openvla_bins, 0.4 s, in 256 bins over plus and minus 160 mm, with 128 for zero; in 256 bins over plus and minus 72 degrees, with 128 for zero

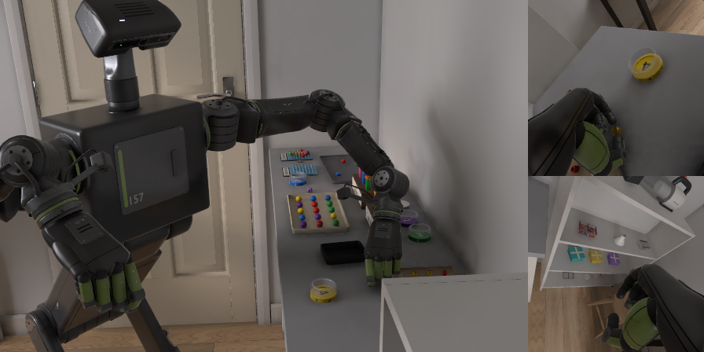R -201 178 778, 5 94 34, 82 16 -55, 13, tips 17 27 106, 18 67 107, 7 44 74, -10 40 66, -21 39 60. L 241 232 1275, 4 94 33, 31 -33 89, 7, tips 18 -31 107, 18 -63 108, 6 -43 74, -10 -40 66, -22 -39 60. Base. Camera 660, -4 -94 -34

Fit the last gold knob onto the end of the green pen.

128 128 128 128 128 128 35 128 128 128 128 128 128 128 128 128 128 128 128 128 128 128 128 130 129 128 128 128 6 128 123 128 129 132 128 128 128 128 128 128 128 128 128 128 128 128 128
